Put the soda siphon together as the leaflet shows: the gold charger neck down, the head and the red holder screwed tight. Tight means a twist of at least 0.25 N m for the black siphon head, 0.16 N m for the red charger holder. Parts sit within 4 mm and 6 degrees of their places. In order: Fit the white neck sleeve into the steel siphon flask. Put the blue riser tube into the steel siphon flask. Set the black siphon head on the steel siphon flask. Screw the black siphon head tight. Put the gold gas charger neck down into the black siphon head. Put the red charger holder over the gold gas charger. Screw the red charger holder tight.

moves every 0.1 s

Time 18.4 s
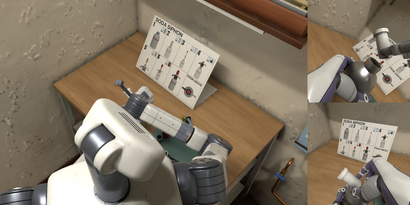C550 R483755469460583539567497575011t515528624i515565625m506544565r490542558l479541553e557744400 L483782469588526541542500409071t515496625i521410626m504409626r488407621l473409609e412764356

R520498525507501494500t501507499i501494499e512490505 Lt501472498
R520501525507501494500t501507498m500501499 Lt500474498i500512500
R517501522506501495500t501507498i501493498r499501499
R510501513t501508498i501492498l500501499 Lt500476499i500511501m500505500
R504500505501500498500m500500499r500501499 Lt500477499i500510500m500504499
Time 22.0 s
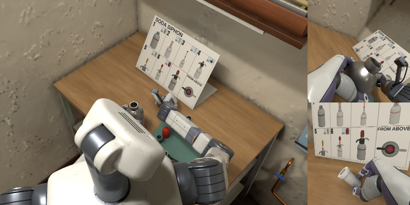C550 R510802504452573548571500570010t515529624i515564625m507545563r490543556l478542551e558748396 L483782469588526541542501409071t515496625i521409626m504409625r488407621l473409609e412764356

R505502496496500495500
R504503496495500495500 Lt500477499i500511500
R504503496495500496500 Lt500472498i500513500m500506500
R504503497496500497500 Lt501470497i500514500r500506500
R502502498497500497500t500506498i501495499 Lt500472498i500513501
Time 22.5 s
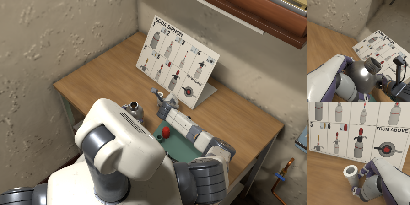C550 R513804502458580543571500570010t515529624i515564625m507545563r490543556l478542551e559746397 L483782469588526541542500409071t515495625i521410625m504409626r488407621l473409609e412764356

R501501499t500504499i501497500m500500502r500499502l501499501 Lt500474499i500512501
Rm500499503r500499503l501499502 Lt500476499i500511501m500505500
Rt500503499i500496499m500499503l501499503 Lt500477499
Rm500500503r500500502 Lt500474498i500513500
Rt500502499i500497499m500500501 Lt500472498m500506499
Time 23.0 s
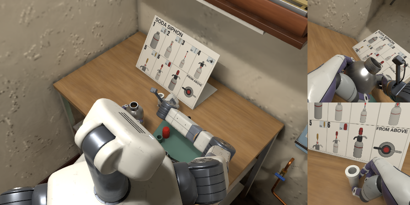C550 R513804502459581542571500570010t515529624i515565625m507544567r490542560l479541554e559746397 L483782469588526541542500409071t515496625i521410626m504409626r488407621l473409609e412764356

Rt500501500i500499500m500500499r500500499l500500499
Rt500499500i500502500 Lt500474498
Rt500497500i500504500 Lt500476499i500511501m500505500
R500501500501499500500t500495500i500506500 Lt500477499i500510501m500504500
Rt500488500i500512500m500499503r500499503l500500502 Lt500478499l500501501
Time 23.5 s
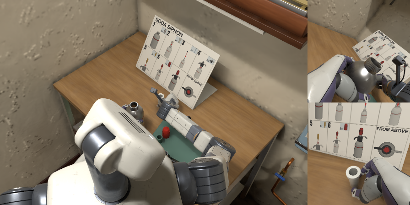C550 R513804502458580542571500571017t515524624i515571626m507544566r490542559l478541553e559746397 L483782469588526541542500409071t515496625i521410626m504409625r488407621l473409609e412764356

R500500500500500500500m500500506r500498503 Lt500477499
R500494501i500506500m500500506r500498504 Lt500475499i500512501m500505500
R499488502m500500505r500499503l500500502
R499485502
R499485501r500500502l500500502 L500500500t500472498i499514500m500506500
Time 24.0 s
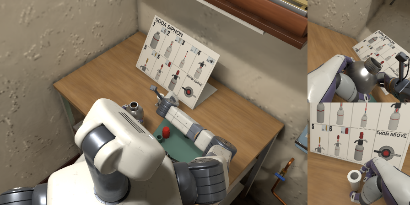C550 R512800503458581542571500570030t515516624i515579626m507543573r490539564l478540556e560746397 L483782469588526541542501409071t515496625i521410626m504409626r488407621l473409609e412764356

R499485501l500500502 Lt501470498
R498485502m500501501r500500502e505494504
R498485502r500501501l501499502 Li500513500
R499486501r500501501 Lt501472498
R500491501
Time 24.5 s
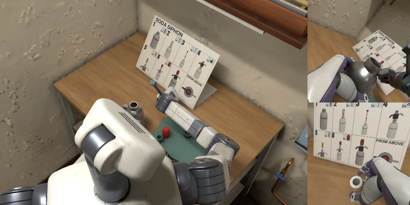C550 R512792503458581542571500570031t515515624i515579626m507544574r490540566l479540559e563743399 L483782469588526541542501409071t515496625i521410626m504409626r488407621l473409609e411764356

Lt500474498i500511500m500505499
Lt500475499
Lt500476499i500510501
Lt500478499m500504500
Rt500512501i500488500 Lt500479500i500509501r500505501
R500500500499501501500 Lt500477499i500510500
Rt500511500i500492500 Lt500475499i500512501m500505500
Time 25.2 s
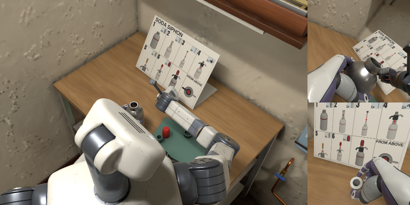C550 R512792503458581542571500570019t515523625i515570626m507544574r490540566l479539559e563743399 L483782469588526541542501409071t515496625i521410626m504409625r487407622l473409609e411764356

R500500500500499500500t500501499i500497499 Lt500472498i500513500
R500500500501499499500t501506498i501490498m500500499r500500499l500500499 Lr500504500
Rt501513497i502484496m500500497r500500497l500500497
R499492499t502518495i503482495
R497476497m500500497r500500497l501500497 Lt500475499i500511501
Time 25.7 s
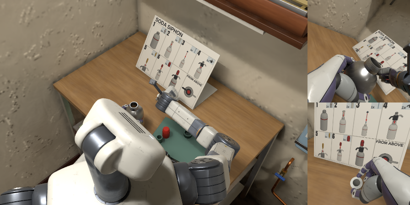C550 R512791503458581542571500570017t515524624i515568625m507544572r490540564l479540557e563743399 L483782469588526541542500409071t515496625i521410625m504409626r487407622l473409609e411764356

R493462492t502519495i502482495m500500497r500500497
R485455483t502518496m500500497r500500497l501501498e512491502 Lt500477499i500510501
R480454476500499500500m500500497r500500497l500500498 Lt500475499i500511501
R477453473 Lt500473498i500513500r500505500
R477453473m500500497r500501497l500500498 Lt500472498m500506499
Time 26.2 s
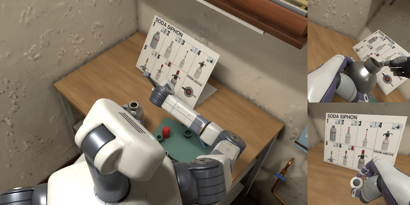C550 R505770494458580542570499571016t515524624i515568625m507544568r490540560l479540554e568740399 L483782469588526541542501409071t515496625i521410626m504409626r487407622l473409609e411764356

R477454474499499500500e499493507 Lt501471497i499514500
R476454473499498500500m500500497l500501498e496492509 Lt501472498i499512500
R475455472m500500497r499501499e493492511 Lt500474499m500505500
R473460469500499500500e488495510 Lt500476499i500511501m500504500
R469467466500499500500e483498510 Lt500478499i500509501
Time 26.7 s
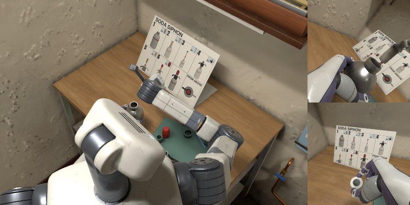C550 R493748480457580541569500572016t515524624i515568625m507544563r490541557l478541551e565737404 L483782469588526541542501409071t515496625i521410625m504409625r487407622l473409609e411764356

R469482466m500501499r500501499l500501499e482503506
R473499470500499501500 Lt500477499i500511500
R481509479
R491507490
hold
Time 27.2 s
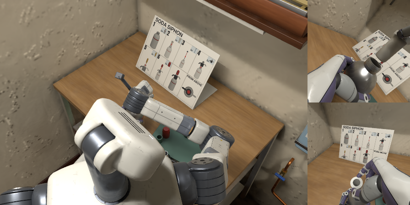C550 R482745467456580541569500573017t515524624i515568625m507545562r490542556l478542551e558739404 L483782469588526541542501409071t515496625i521410625m504409625r487407622l473409609e412763356

hold
R499504500499499499500 Lt500479500i500509501r501504500
R499507500 Lt500480500m500504500
R499508500499500499500
R500506500 Lt500475499i500511501m500505500r500505500
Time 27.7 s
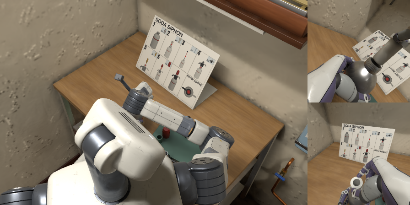C550 R482747467457581540568500573017t515524624i515568625m507545562r490542556l478542551e558740403 L483782469588526541542501409072t515496625i521410626m504409626r488407622l473409609e411763356

R500505500 Lt500471498i500513500
R500505500 Li500514500m500506499
Lt500470497r500506500
R500502500 Lt500471498i500513501
Lt500473498i499512500
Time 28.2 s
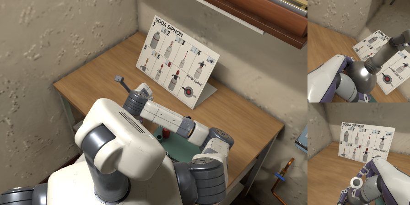C550 R482749467457581540568500573017t515524624i515568625m507545562r490542556l478542551e558741403 L483782469588526541542500409071t515496625i521410626m504409625r488408622l473409609e412763356

Lt500475499i500511501m500505500r500505500
hold
R500505500 Lt500476499m500504500
R500515500 Lt500474498
R500523500 Lt500471498i499514500m500506500
R500524500t501518495r500501500e504505493
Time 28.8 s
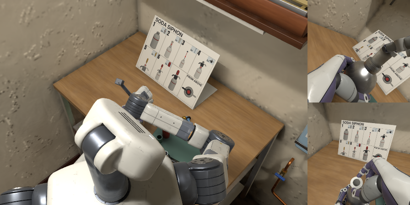C550 R482754467457581540568500573017t515524624i515568625m507545562r490542556l478542551e559743401 L483782469588526541542501409071t515496625i521410626m504409626r487407622l473409609e412764356

R500521500e504504495 Lr501506500
R500517500 Li500513500
R500512500 Lt501473498i500512500m500505499
R500506500
Lt500475499i500511501
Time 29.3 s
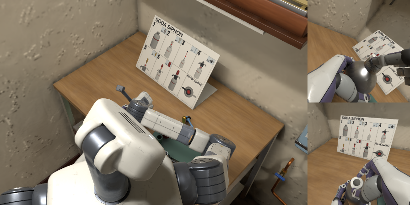C550 R482762467457581540568500573017t514525624i515568625m507545562r490543556l478542551e560744399 L483782469588526541542501409071t515496625i521410625m504409625r488407621l473409609e411764356

Lt500476499i500510501m500504500r500505500
Lt500477499
Rt501513497i502486497 Lt500475499i500511501
R500500500500499499500t501504499i501495499 Lt500474498i500512500m500505499
Rt500499500i500501500 Lt500473498i500513500
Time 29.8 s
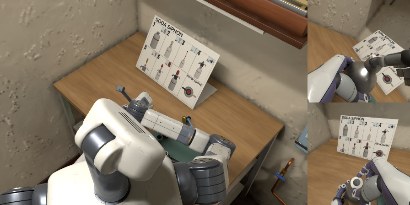C550 R482762467457581540568500573017t514524624i514569626m507545562r490543556l478542551e560744399 L483782469588526541542501409071t515496625i521410626m504409625r488407621l473409609e411764356

Rt500497500i500503500 Lt500472498m500506500r500506500
R501498499500501501500t500495500i500505500 Lt500473498m500505500
R507488494t500493500i500507500m500499505r500498503l500498504 Lt500475499i500511501
R516480490500501500500t501496500i501505500m500498507r500497504l500499503 Lt500476499i500510501
R531482492498502498500m499499508r500498506l501498505
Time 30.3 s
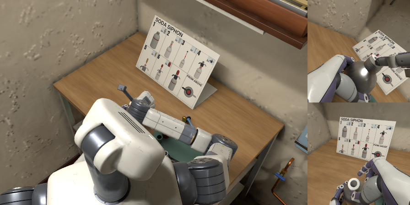C550 R485758465457581540568500573028t514517624i515576626m507544567r490541559l478540553e562744398 L483782469588526541542500409071t515496625i521410626m504409625r488407621l473409609e411764356

R543493496495504497500m499500506e529489494
R550506500494506496500m500500505l500500502e533489490 Lt500474498i499513500
R550516501494506495500m500500503r500500502l500500502e531491487
R549523502494507495500i499499500r500500502l501499502e527494485
R546527502493508494500r500500502l501499503e523496486 Li500511501
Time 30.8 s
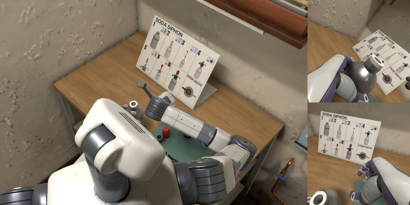C550 R508761465467587536575501566028t515517624i515577626m506543574r490540564l479539558e577739393 L483782469588526541542501409071t515496624i521410625m504409625r487407621l473409609e411764356

R545530502493508495500r500500502e519496486 Lt500476499i500510501
R545532501493507495500e518496486 Lt500478500m500504500
R544532501493507495500e517496487 Ll499500500
R544532501493507495500 Lt500475499i500511500
R544532502494507495500 Lt500470497i500514500m500506499
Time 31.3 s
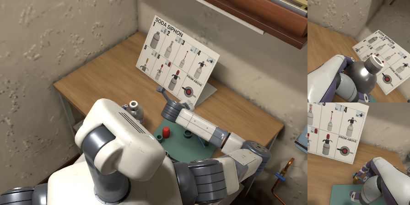C550 R531777465479594528583501556027t515517624i515576626m506543574r490540566l479539560e586737387 L483782469588526541542501409071t515496625i521410626m504409625r487408621l473409609e411764356

R543532502494507495500 Lt501467496i500515500m500507499l500501500
R538528501495506495500 Lt501468497
R529521501496504496500 Lt500472498i500513501m500506500
R517512500497502498500 Lt500475499i500511501m500505500
Lt500477499i500510501m500504500
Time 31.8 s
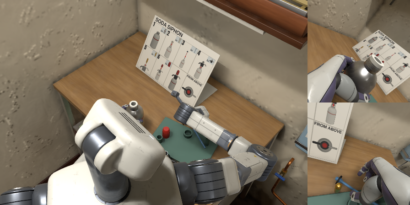C550 R548790466488597522587500549027t515517624i515576626m506543574r490540566l479539560e590737383 L483782469587526541542501409071t516496625i521410626m504409625r487407621l473409609e411764356

hold
R500500500 Lt500473498i500512500m500505499
Lt500472498i500513500
R499504501500501500500t500512500i500488500
R498510502e496502503 Lt500473498m500505500
R497515503501502500500t500504500i501494499 Lt500475499i500511501
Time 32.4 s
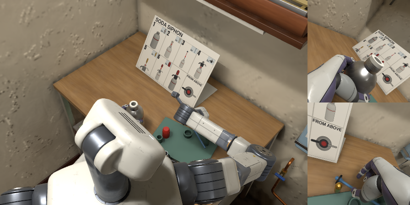C550 R548792467488597522588500548013t515527624i515566626m506543574r490540566l479539560e589737383 L483782469588526541542501409071t515496625i521410626m504409625r487408621l473409609e411764356

R497516504t501517495i503481494m500500498r500500498l500501498 Lt499476499i500510501m500504500
R497516503t501504499i501493499m500501500r499500500l500501500 Lt499477499
R498515503t501514496i502485496m500500498r500500498l500501499 Lt500475499
R499514503t499494502i498509502m500500501r500500501l500500501 Lt500473498i499513500m500505500
R498513503i498510502 Lt500472498
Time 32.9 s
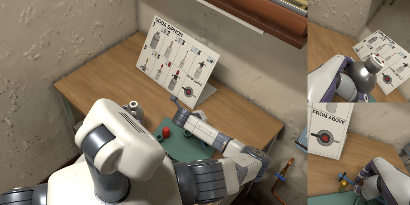C550 R547800468488597523588500547001t515535623i516557624m506544573r490540565l479539559e586740384 L483782469588526541542501409071t515496625i521410626m504409625r487408621l473409609e411764356

R499510502i498511503m500500502
Rt500497501 Lt500473498i500512500
Lt500474499i500511501
Lt499475499
hold
R500500500500501500500t500505500i501495500 Lt500473498i500512500
Lt500471498i500513500
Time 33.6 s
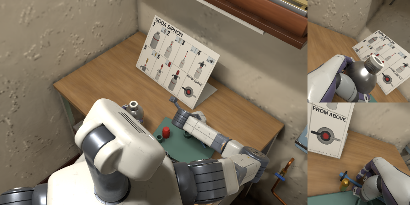C550 R547802469488597523588500547008t515530624i515563626m506544575r490540566l479539559e584741384 L483782469588526541542501409071t515496625i521410626m504409626r487408621l473409609e411764356

R499500501500501500500t500505500i501494500 Lm500506499
R499500501500500500500t500504500i500494500 Lm500505499
R500500500500499500500t500504500i500495500 Lt500473498i500511500
Rt500504500i501494500 Lt500474499m500504500
R501500500500500500500t500504500i501495499 Lt499475499i500510501
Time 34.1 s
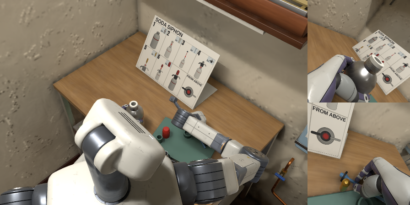C550 R547802469488597523588500547000t515537625i516555626m506544575r490540566l479539559e584742384 L483782469588526541542501409071t515496625i521411625m504409625r487408621l473409609e411764356

R502500501500503500500t500502499 Lt499476499l500499500
R504499502500506500500t500507497i501493497m500500497r500500498l500500498 Lt499477499i500509501
R507499502500509500500r500500497 Lt500475499i500511501
R511499503500512500500t501508498i501494498m500500497r500500497l501500497 Lt500472498i499513500m500505499l500501500
R513500503500514500500i501495499m500500497r500500497 Lm500506500
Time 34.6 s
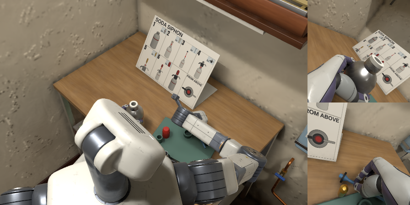C550 R550801470491597524593500536000t515541623i517550624m506544572r490540563l479539557e582742385 L483782469588526541542500409071t515496625i521410626m504409625r487407621l473409608e411764356

R513501503500514500500m500500497r500500497l501501498e493501506 Lt500471498i500514500
R512501501500514500500t500504499i500495498m500500497r500500497l500500498e494500506 Lt500472498i500512500
R512502501500513499500t500505498i500494497m500500497l500500498
R510503501500510499500t500506498i501493497m500500497r500501498l500500498 Lt500474499i500511501m500505500
R507503500500507500500t500507498m500500497r500501498l500501498 Lt500475499i500510501m500504500
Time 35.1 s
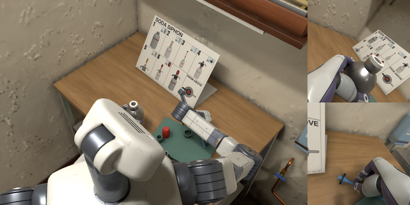C550 R556801471497596526599499515000t515540624i517551625m506544567r490540559l479540554e579743387 L483782469588526541542501409071t515496625i521410625m504409626r487407621l473409609e411764356

R504503500m500500497r500501498l500501498 Lt500476499
Rm500501498r500501498 Lt500474498i500512500m500505499
Rm500501498l500501499 Lt500472498
Rt501507498r500501499l500501499
Rr499501499 Lt500474499
R501500500t501503498i501496498m500500501r499501500 Lt500476499i500510501m500504500
